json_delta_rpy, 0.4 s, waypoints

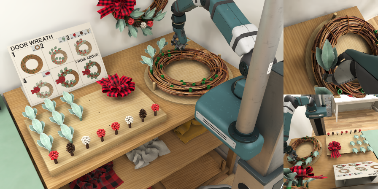R 715 -176 61, 58 18 -80, -76 -24 -60, 3, tips 21 38 125, 17 69 108, 6 43 74. Base. Camera -434 761 940, 65 -41 -64, -55 -83 -3

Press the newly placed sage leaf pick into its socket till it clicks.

{"arm": {"position": {"x": -9.2, "y": -6.3, "z": 9.3}, "rotation": {"roll": 0.1, "pitch": 0.2, "yaw": -13.7}, "grip": 0.02, "thumb": {"thumb_x": -5.0, "thumb_y": 2.6, "thumb_z": -1.0}, "index": {"index_x": 0.0, "index_y": 1.0, "index_z": 0.0}, "middle": {"middle_x": 0.0, "middle_y": 0.0, "middle_z": 0.1}}, "base": {"forward": 0.1, "left": 0.0, "turn_left": 0.0}}
